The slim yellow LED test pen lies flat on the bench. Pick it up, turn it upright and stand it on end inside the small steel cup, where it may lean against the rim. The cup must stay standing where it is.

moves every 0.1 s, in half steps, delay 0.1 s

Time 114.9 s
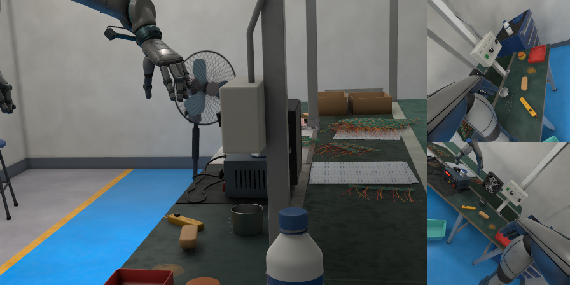C512 R384537557500600499599500486093t515490622i521603619m504605623r487605619l472601598e278468540 L466544622499600500437500578093t515510622i521397619m504395623r487394619l472398598e377467621

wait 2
Li501500500r500508502l500502501
Li502500500m501500500r500536501l501519507
Lm502500500r501558485l504543503
Li502500500r503562465l509561482
Lr504540461l509550468
Lr503518471
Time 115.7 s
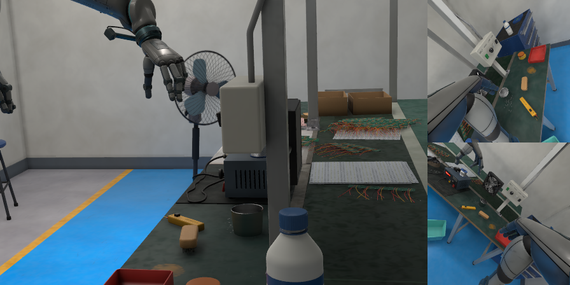C512 R384537557500600500599500486093t515490622i521603619m504605623r487605619l472601598e278468540 L466544622499600500437500578093t515510622i523397619m506395623r488451608l475440603e377467621

Ll503508483
Lt500499500i500501500m500501500
L500506498500494500500t500488500i500510503m500512500r500500497l501501497e501504485
L501518496498486500500r500500498e501512465
L502530491496476501500t500489500m500512500l501500499e501518455
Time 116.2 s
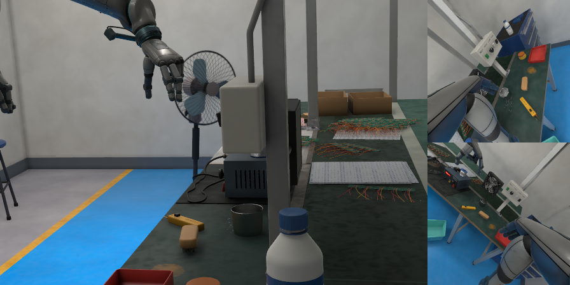C512 R384537557500600499599500486093t515490622i521603619m504605623r487605619l472601598e278468540 L466545622499600500436500577093t515507622i524399620m506398623r491469580l481468572e377468620

L504538489496468501500t500488500i500510502m500511500
L504542489496464499500t500489500i500512501m500512500
L504544487494464499500t500490500i500512501m501512500
L504546487494464499500t500493500i500511500m501505500
L503546485494464501500t500495500i500503500m500505500e497518464
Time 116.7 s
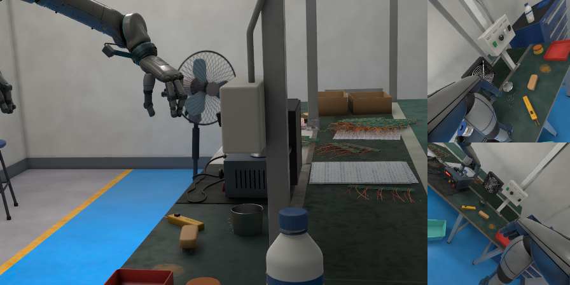C512 R384537557500600499599500486093t515490622i521603619m504605623r487605619l472601598e278468540 L467555619500600495417502555057t515489622i524417623m506418623r491469578l482468571e377473608

L505546485496464501500t500495500i500502500e496518468
L505546485496464499500t500501500i500501500m500505500r500500499
L503546483496464499500t501489498i499509499m500510498r500501496l501500497
L503546483494464501500t500500499i500499500m500501500r500500499l501500500
L505548483494464501500t501488497i499506499m500505498r500501498l501500499
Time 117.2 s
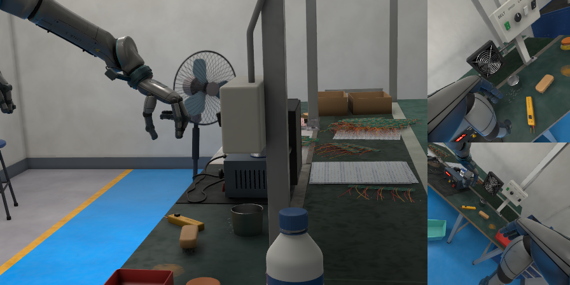C512 R384537557500600499599500486093t515490622i521603619m504605623r487605619l472601598e278468540 L468567615502600491403504524044t515483622i524423623m506425623r491469578l482468570e376479598

L503550485496464499500t499503501i500497500m500495501r500500501l500500502
L503548485496464499500r500500501e496530468
L503548485494464499500e503518485
L503548485494464499500t500503500e507510494
L504548487496464501500
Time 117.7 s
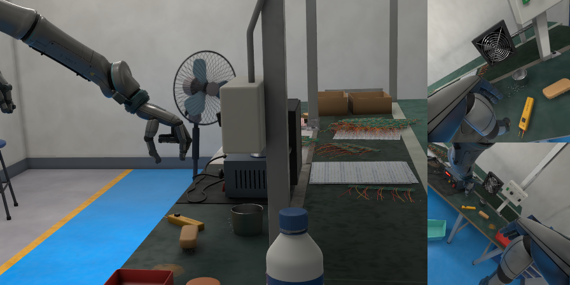C512 R384537557500600500599500486093t515490622i521603619m504605623r487605619l472601598e278468540 L469580611506599487401504489042t515481622i523423623m506424623r491469578l481468571e376487589

L504548487496464501500
L504550487494464501500
L504550489494464501500
L504548491496464499500e553478561
L503542493496466499500e553484561
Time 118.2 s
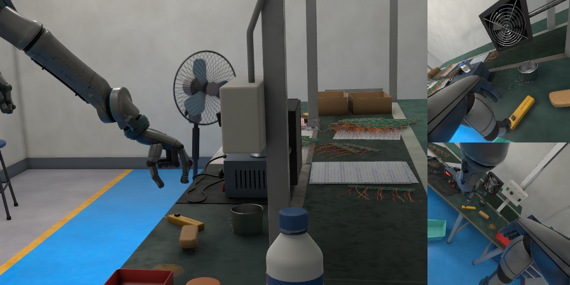C512 R384537557500600500599500486093t515490622i521603619m504605623r487605619l472601598e278468540 L470594608509598485410502456044t515482622i524423623m506423623r491469578l481468571e382490591

L501538496496468501500
L501532496496476501500
L499524496498484500500
L500514498498490500500
L500508500500494500500
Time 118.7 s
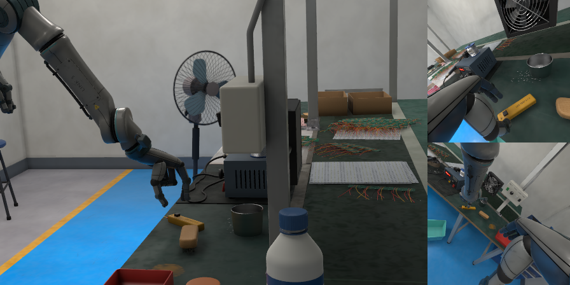C512 R384537557500600500599500486093t515490622i521603619m504605623r487605619l472601598e278468540 L471604606513598485424500435044t515482622i524423623m506423623r491469578l481468571e392490600

hold
L500500502500500500500
hold
hold
L500502500
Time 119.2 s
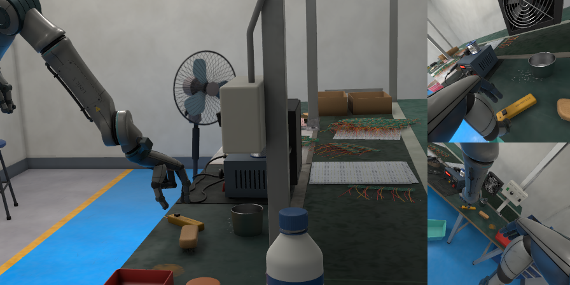C512 R384537557500600500599500486093t515490622i521603619m504605623r487605619l472601598e278468540 L471605606514598485426500433044t515482622i524423623m506423623r491469578l481468571e392490600

L501512504
L501522506
L501532506
L501538504t500496500i500504500m500504500
L500534502500502500500t500492499m500504499r500500499l501500499
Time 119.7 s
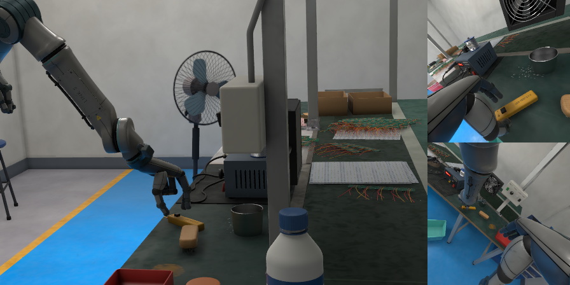C512 R384537557500600499599500486093t515490622i521603619m504605623r487605619l472601598e278468540 L471610607514598485426500433044t515482622i524423623m506423623r491469578l481468571e393494596

L500526502t500497500m500503500r500500499l501499500
L500518500t501491499i500504500m500505499r500500498l501500499e493526477
L500512500t500502500i500499500m500499500r499500500l500500501
L500506500i500499500m500499500l500500501
L498508498t499504501r500500501
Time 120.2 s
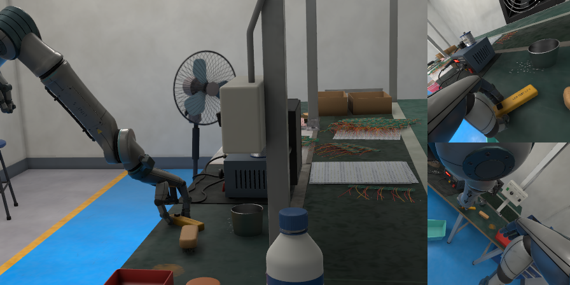C512 R384537557500600499599500486093t515490622i521603619m504605623r487605619l472601598e278468540 L471615608514598485425500433032t515475621i524428623m506428622r491469578l481468570e392502590

Lm500499501
hold
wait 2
L500502500t500494500i500504500m500503501
L500498500m500504501
Li500504500m500505500
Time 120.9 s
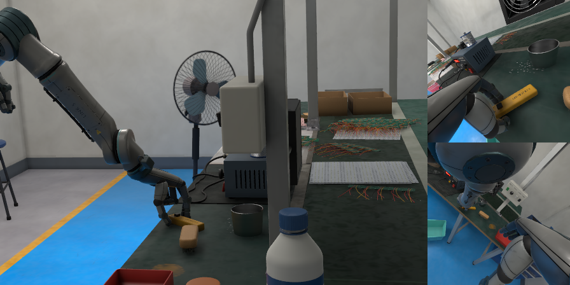C512 R384537557500600500599500486093t515490622i521603619m504605623r487605619l472601598e278468540 L471615608514598485425500433035t515477622i524427623m506428623r491469578l481468571e391503589

Lt500495500i500504500m500506500
Lt500496500i500504500m500506500
Lt500496500i500504500m500505500
Lt500500499i500504500m500501500
Lt500500499m500500499
